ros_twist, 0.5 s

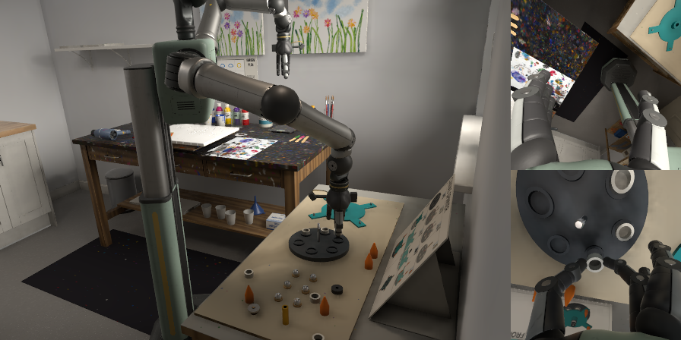R 528 -299 869, -1 3 -100, 13 99 3, 22, tips 0 -22 145, 23 82 143, 0 18 146, -23 77 145. L 426 388 1310, 0 0 -100, 0 -100 0, 126, tips 0 76 145, 23 -74 147, 0 -74 147, -23 -74 147. Base. Camera 267 -1434 1491, 0 94 -33, 100 -2 -5

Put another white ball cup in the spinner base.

right_twist: {linear: {x: 0.001, y: 0.001, z: -0.019}, angular: {x: 0.00, y: 0.00, z: 0.00}}
right_gripper: {position: 0.007}
right_thumb: {thumb_x: 0.000, thumb_y: 0.000, thumb_z: 0.000}
right_index: {index_x: 0.000, index_y: -0.007, index_z: 0.002}
right_middle: {middle_x: 0.000, middle_y: 0.000, middle_z: 0.000}
right_ring: {ring_x: 0.000, ring_y: 0.000, ring_z: 0.000}
left_twist: {linear: {x: 0.000, y: -0.001, z: 0.000}, angular: {x: 0.00, y: 0.00, z: 0.00}}
left_gripper: {position: 0.126}
left_thumb: {thumb_x: 0.000, thumb_y: 0.000, thumb_z: 0.000}
left_index: {index_x: 0.000, index_y: 0.000, index_z: 0.000}
left_middle: {middle_x: 0.000, middle_y: 0.000, middle_z: 0.000}
left_ring: {ring_x: 0.000, ring_y: 0.000, ring_z: 0.000}
cmd_vel: {linear: {x: 0.000, y: 0.000}, angular: {z: 0.000}}
